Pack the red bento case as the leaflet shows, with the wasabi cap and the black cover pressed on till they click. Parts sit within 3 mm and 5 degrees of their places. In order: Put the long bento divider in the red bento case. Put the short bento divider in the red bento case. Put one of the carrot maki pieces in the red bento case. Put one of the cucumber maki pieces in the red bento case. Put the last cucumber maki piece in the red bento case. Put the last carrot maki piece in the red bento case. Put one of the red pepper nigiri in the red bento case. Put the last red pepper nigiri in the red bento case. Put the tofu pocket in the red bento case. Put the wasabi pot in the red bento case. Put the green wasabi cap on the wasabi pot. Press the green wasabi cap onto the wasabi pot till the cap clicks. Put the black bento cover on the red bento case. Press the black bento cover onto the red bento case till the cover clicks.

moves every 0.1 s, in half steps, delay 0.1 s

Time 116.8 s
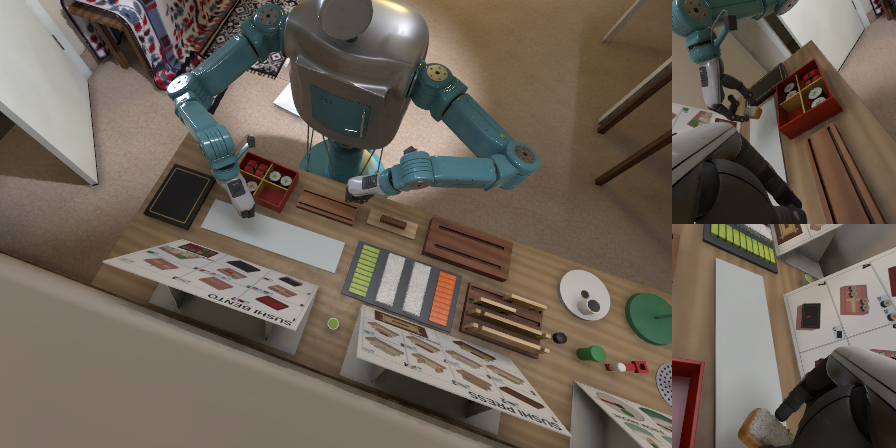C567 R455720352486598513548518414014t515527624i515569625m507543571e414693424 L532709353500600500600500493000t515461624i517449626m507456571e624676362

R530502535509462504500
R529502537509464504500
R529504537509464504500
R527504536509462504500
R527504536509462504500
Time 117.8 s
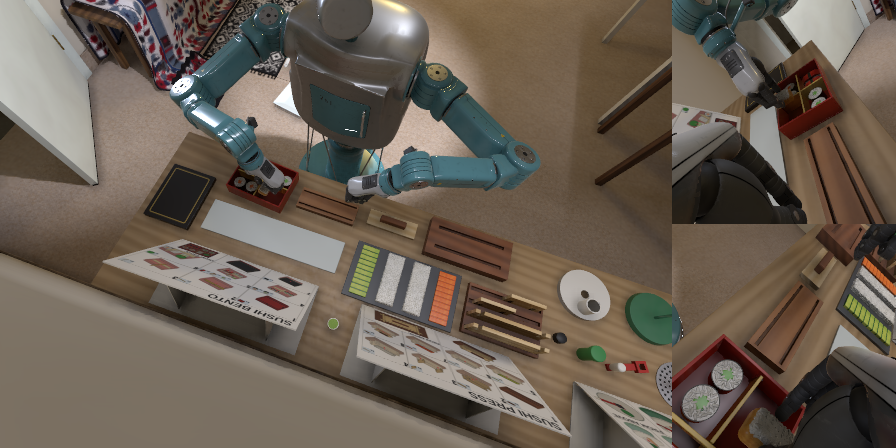C567 R467722370471595513587532461014t515527624i515569625m507543571e417693421 L532709353500600500600500493000t515461624i517449626m507456571e624676362

R500500500500500500500
R500502500
R498514499
R496526499499498502500
R498534499
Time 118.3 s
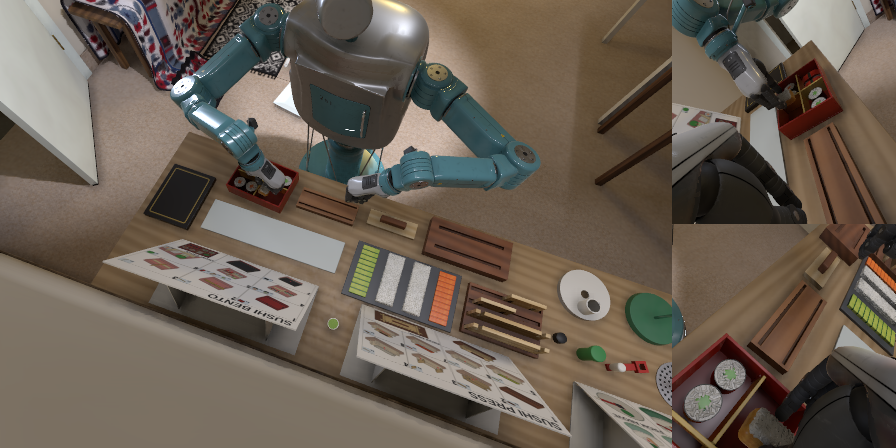C567 R467724370471595513587532462014t515527624i515569625m507543571e417694421 L532709353500600500600500493000t515461624i517449626m507456571e624676362

R500536500
R499534502
R497530501
R497524501
R497516501
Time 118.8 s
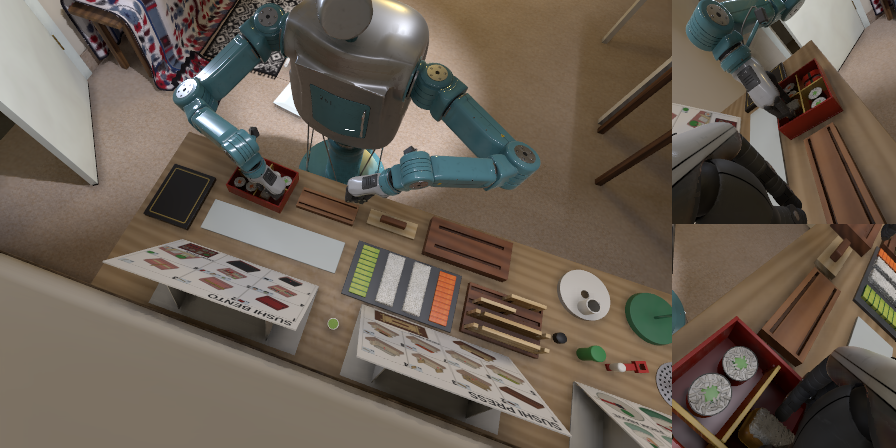C567 R467732370470595513587533462014t515527624i515569625m507543571e417698423 L532709353500600500600500493000t515461624i517449626m507456571e624676362

R498508499
hold
R500500500
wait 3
Rt500501500i500499500
Rt500501500i500499500
Rt500499500i500501500
Rt500498500i500502500
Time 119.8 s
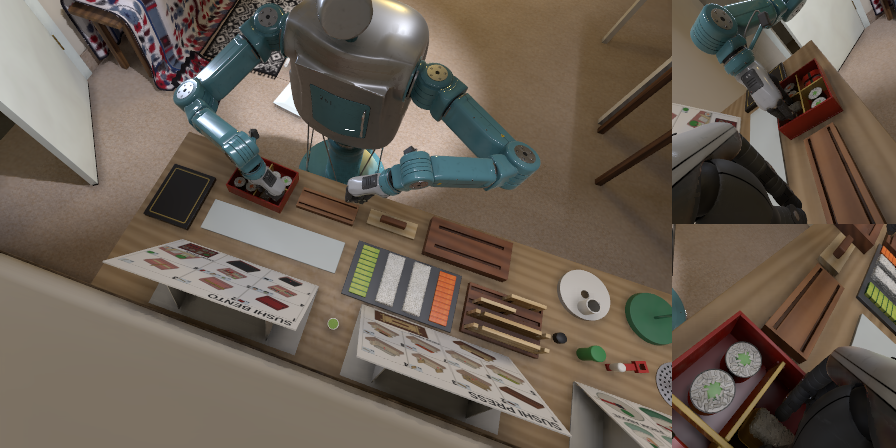C567 R466734370470595513587533462014t515527625i515570626m507543571e416699423 L532709353500600500600500493000t515461624i517449626m507456571e624676362

Rt500497500i500503500
Rt500497500
Rt500496500i500501500
hold
Rt500496500 Li500502499
Rt500496500
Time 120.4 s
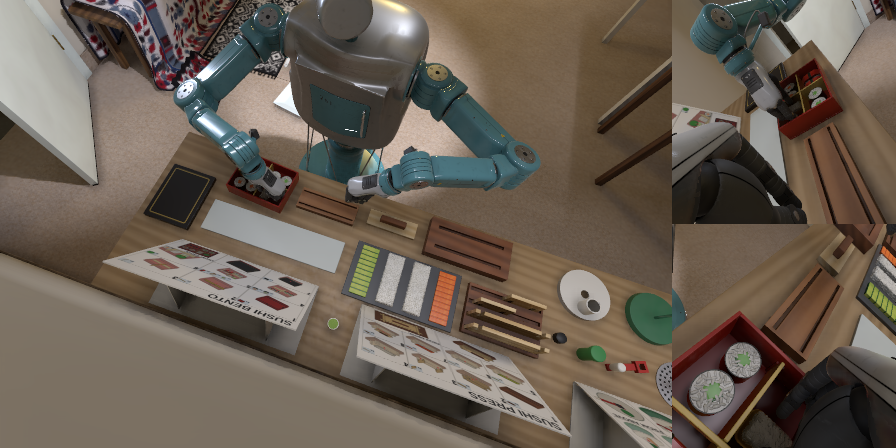C567 R467734370470595513587533462018t515525624i515573626m507543571e416699423 L532709353500600500600500493000t515461624i517449626m507456571e624676362

Rt500495501
Rt500495501 Lt500498499
R500494500 Lt500497499
R500482500t500495501
R497472501
R495468502
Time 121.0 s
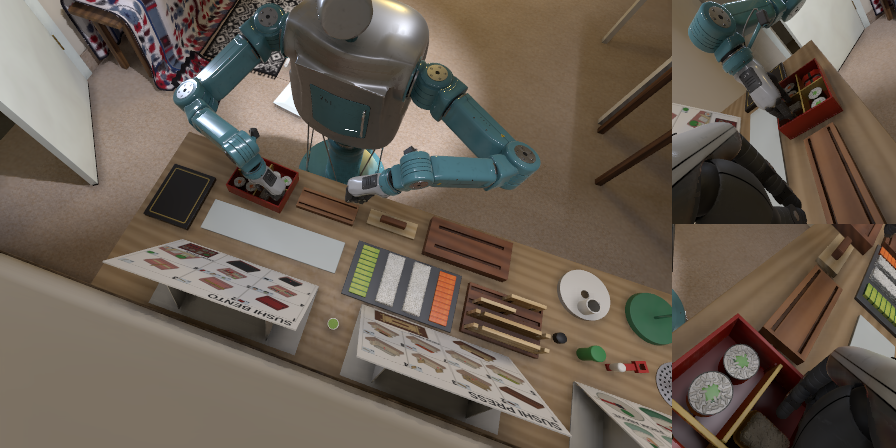C567 R467732370470594513587533462020t515523625i515573626m507543571e417699423 L532709353500600500600500493000t515460624i517449625m507456571e624676362

R492468505t500500499i500499500m500500501
R487474506m500500502
R487484506t500502500
R492492503t500501500m500500502
hold
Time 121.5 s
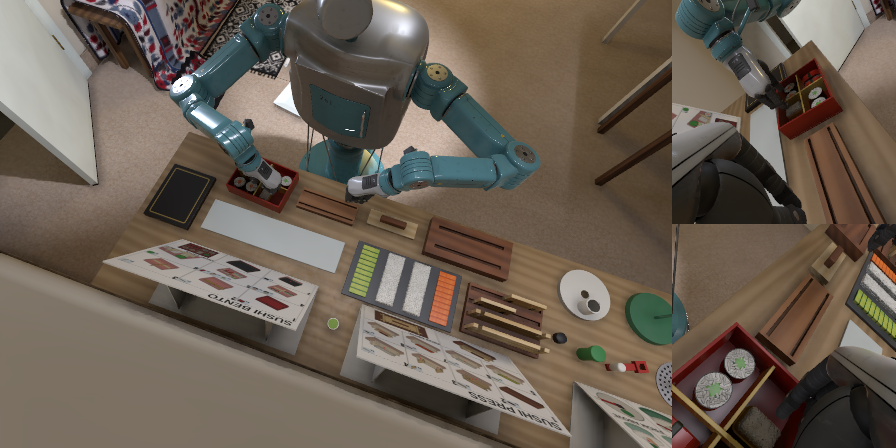C567 R464725371470595513587533462022t515521624i515572626m507543573e415695423 L532709353500600500600500493000t515460624i517448625m507456571e624676362

hold
hold
R498502499498496493500t500505500i500494500
R496502500496494488500
R495502502495494485500t500505500i500494500
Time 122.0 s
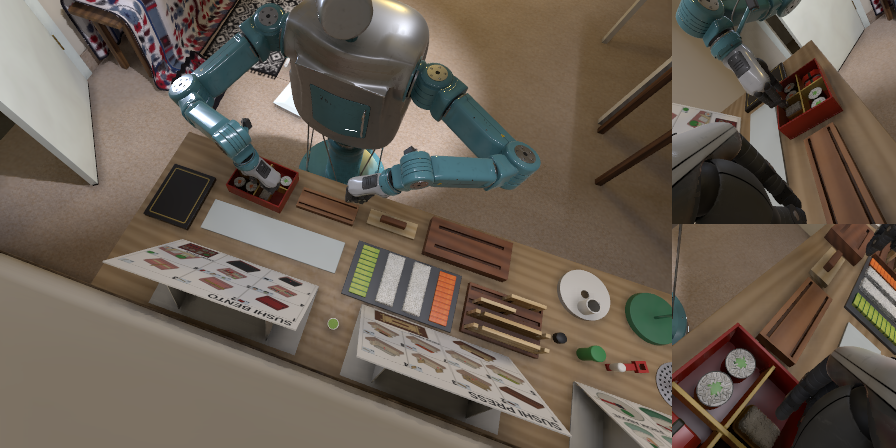C567 R464725371473596512588530464018t515524624i515569626m507543574e415695424 L532709353500600500600500493000t515460624i517448625m507456571e624676362

R496502500494494487500t500505500i500494500
R496500500494492487500t500504500i500494500
R496500500495492485500t500504500i501494500
R496502500495492485500t500504500i501493500e489506517
R496502500495492485500t500504500i501494500
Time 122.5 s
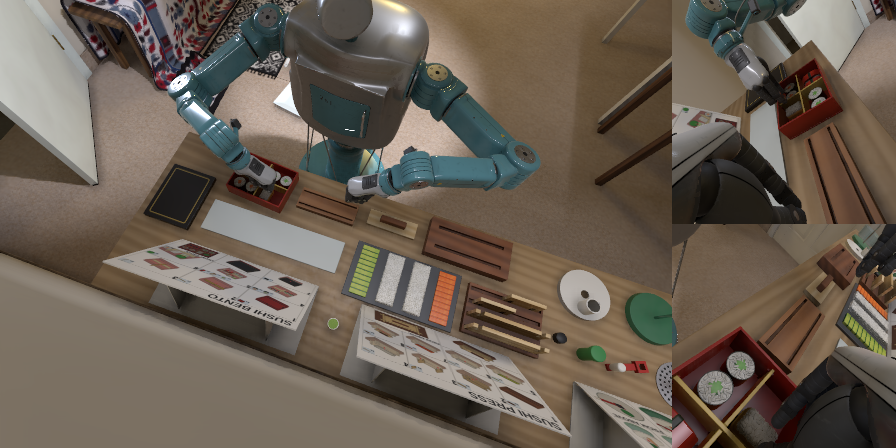C567 R463725371485599505594516469007t515530624i516561626m507543574e412699429 L532709353500600500600500493000t515460624i517448625m507456571e624676362

R495502502497492486500t499505500i500493500
R495502502497492486500t500505500i501493500
R494502500495492485500t500505500
R496502500494494487500t500505500
R497502501497496492500t500505500i500499500
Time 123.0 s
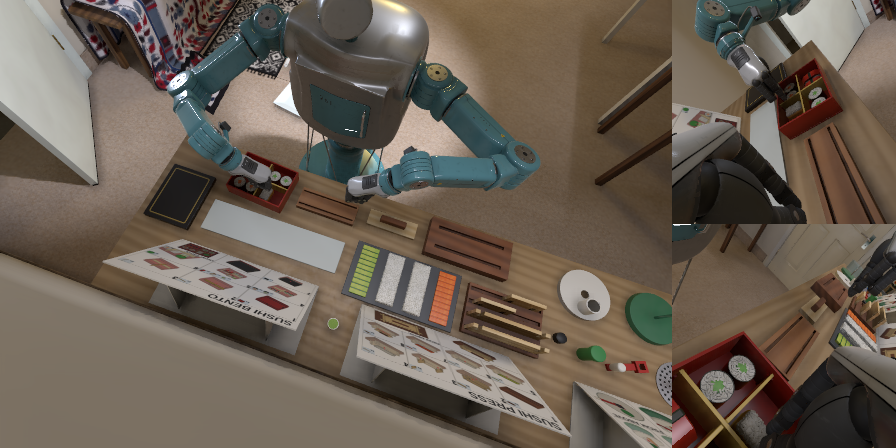C567 R462726371498600501597502475000t515537625i517550625m507543574e410701433 L532709353500600500600500493000t515460624i517448625m507456571e624676362

Rt500506500
Rt500503499i500498499
Rm500500499
Rm500500498
R503502499
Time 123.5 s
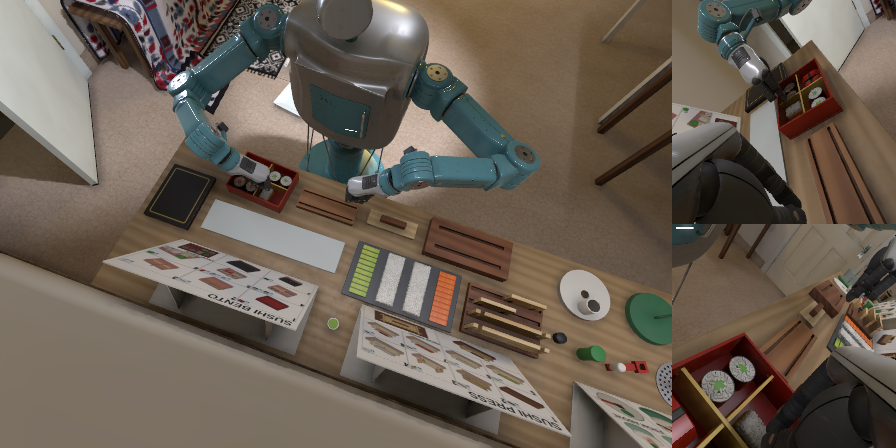C567 R462726371500600500597500476000t515539625i517551625m507543574e410702434 L532709353500600500600500493000t515460624i517448625m507456571e624676362

R510512497m500500498
R517524496
R516530498
R510528497
R503520499
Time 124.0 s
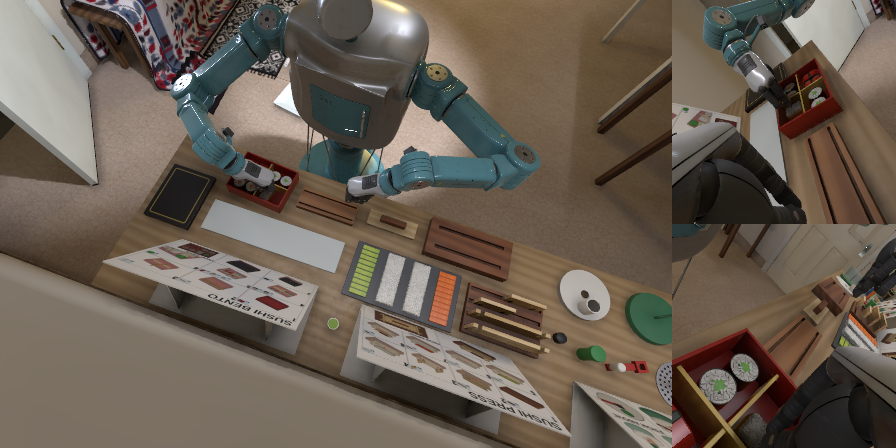C567 R465731370500600500597500476000t515539624i517551625m507543571e411704433 L532709353500600500600500493000t515460624i517448625m507456571e624676362

R500510500
R497508503
R494506504502500501500
R495504502
R497500501
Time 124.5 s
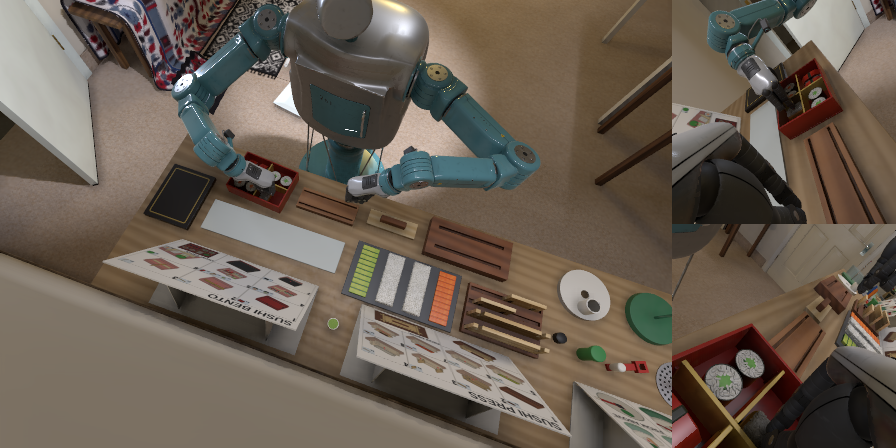C567 R465733371500600500597500476000t515539624i517551625m507543571e411705434 L532709353500600500600500493000t515460624i517448625m507456571e624676362

R497486501
R496470500
R489466502
R481472504
R483484504
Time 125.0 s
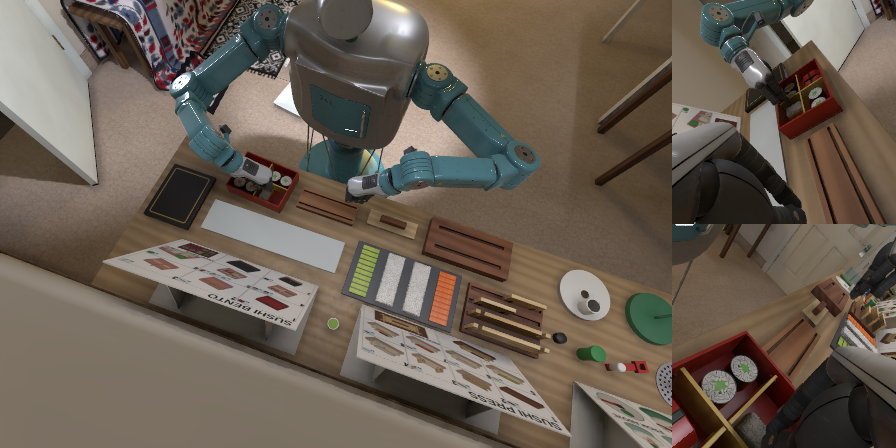C567 R463727371500600500597500476000t515539624i517551625m507543571e410703433 L532709353500600500600500493000t515460624i517448625m507456571e624676362

hold
R500500500
hold
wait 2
R480494514500504500500 L495500474498492499500t500499500i500501500
R457488529500510500500 L489502444496482499500t500507500i499492501m500500501
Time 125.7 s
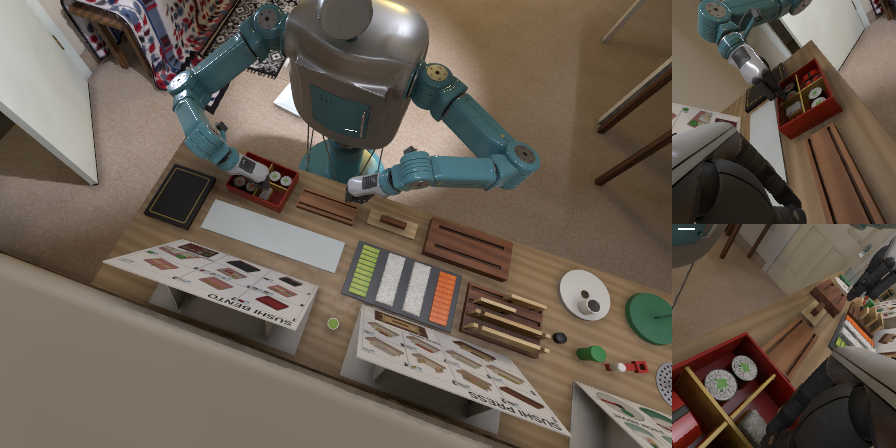C567 R461726372500600500597501476000t515539624i517551625m507543571e410702434 L532709353500600500600500493000t515460624i517448625m507456571e624676362

R432482543500516500500 L483502416493474497500t500516500i499482500m500500502e476492484
R419480550500518500500 L480502400491470496500t500518500i498480500m500500503e467490479
R412478556500520500500 L477500391491468496500t500514500i499484499e460492476
R410478556500520500500 L476502388491466496500e454494476
R410476556500520500500 L476500388488466498500
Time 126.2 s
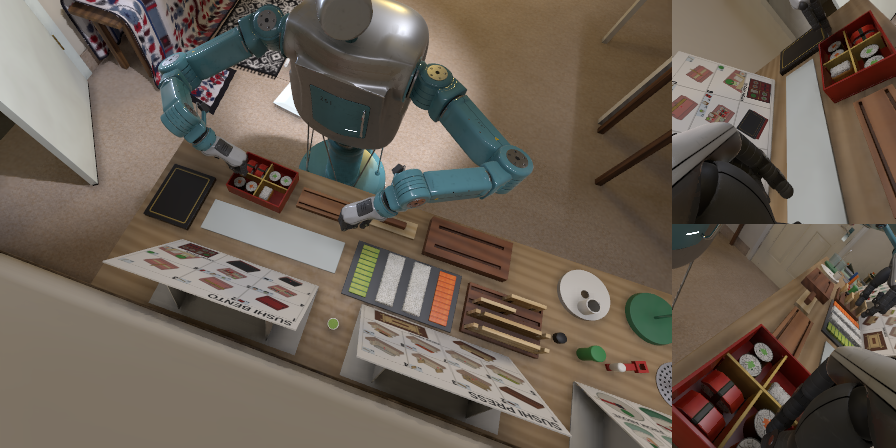C567 R444721383500600500593500463000t515539624i517551625m507543571e400699451 L528709331503600496599497516019t515477624i515430626m507456574e617674358

R411476558500520500500 L477502391488466498500
R411478558500520500500 L478504389489466496500
R410478556502520501500 L476506388489466496500
R410476556502520501500 L477514391489464496500e429494479
R410476556500520500500e500452573 L478530395489464496500e430498486
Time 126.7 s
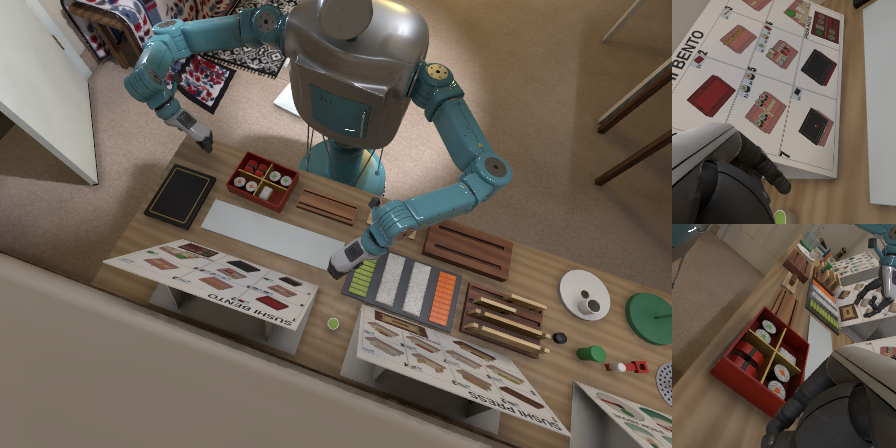C567 R420715397500600499584500446000t515539624i517551625m507543571e395690474 L522710301509599489589497545023t515480624i515426625m507456574e601673351

R412478556500520500500 L480550407486464497500
R415478553500518500500 L482566423486466497500
R432482545500514500500 L487566444490472498500
R452488531502510501500 L491552462492480499500
R475494516502506501500 L496530483494490498500
